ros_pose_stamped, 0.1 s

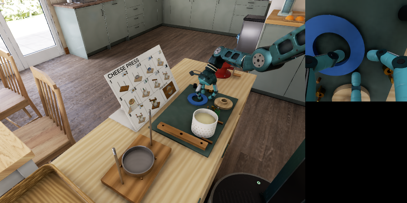R 321 -400 25, 0 0 -100, -84 -54 0, 47, tips 0 -33 152, 27 16 152, -28 16 152. Base. Camera 542 436 626, 7 -79 -61, -100 -7 -3
pose: {position: {x: 0.3207, y: -0.4001, z: 0.0253}, orientation: {x: -0.877, y: 0.481, z: 0.000, w: 0.000}}
gripper: {position: 0.0473}
thumb: {thumb_x: 0.0000, thumb_y: -0.0325, thumb_z: 0.1521}
index: {index_x: 0.0272, index_y: 0.0157, index_z: 0.1523}
middle: {middle_x: -0.0277, middle_y: 0.0160, middle_z: 0.1523}
base: {forward: 0.0000, left: 0.0000, turn_left: 0.000}

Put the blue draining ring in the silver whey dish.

pose: {position: {x: 0.3206, y: -0.3999, z: 0.0243}, orientation: {x: -0.877, y: 0.481, z: 0.001, w: 0.001}}
gripper: {position: 0.0356}
thumb: {thumb_x: 0.0000, thumb_y: -0.0255, thumb_z: 0.1521}
index: {index_x: 0.0202, index_y: 0.0117, index_z: 0.1523}
middle: {middle_x: -0.0207, middle_y: 0.0120, middle_z: 0.1523}
base: {forward: -0.0002, left: 0.0000, turn_left: 0.000}
